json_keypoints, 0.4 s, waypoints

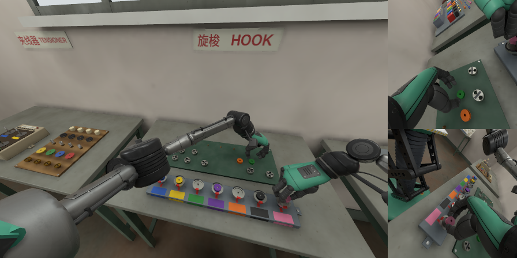R 384 -221 83, -1 0 -100, -22 98 0, 18, tips 14 30 124, 24 63 125, 6 64 125, -10 43 56, -22 42 50. L 564 -148 59, 0 0 -100, -30 95 0, 33, tips 15 -23 124, 24 -71 126, 6 -70 126, -10 -40 66, -22 -39 59. Base. Camera 126 19 524, 76 18 -62, 21 -98 -2
{"right": {"points": [384.5, -221.4, 202.6, 387.9, -239.5, 82.5, 379.7, -202.5, 82.7], "thumb": [14.3, 30.4, 123.5], "index": [23.7, 62.7, 124.6], "middle": [5.6, 64.0, 125.1], "ring": [-9.8, 43.0, 55.5], "little": [-21.8, 41.7, 50.5]}, "left": {"points": [563.2, -147.4, 179.4, 555.7, -122.5, 59.3, 571.5, -172.9, 59.5], "thumb": [15.1, -22.9, 124.4], "index": [24.1, -71.1, 125.7], "middle": [5.8, -70.4, 125.5], "ring": [-10.1, -40.2, 65.7], "little": [-21.6, -38.8, 59.3]}, "base": [0.0, 0.0, 0.000]}

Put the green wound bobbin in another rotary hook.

{"right": {"points": [383.6, -221.6, 195.0, 385.3, -232.4, 74.9, 380.3, -209.9, 75.0], "thumb": [14.9, 40.4, 120.6], "index": [22.6, 59.0, 123.3], "middle": [5.6, 57.3, 122.5], "ring": [-10.0, 42.8, 55.7], "little": [-21.1, 40.9, 51.0]}, "left": {"points": [562.1, -145.5, 147.6, 554.6, -120.7, 27.5, 570.3, -171.0, 27.7], "thumb": [15.2, -22.6, 124.4], "ring": [-10.2, -40.2, 65.6], "little": [-21.1, -39.2, 59.1]}, "base": [0.0, -0.1, 0.000]}
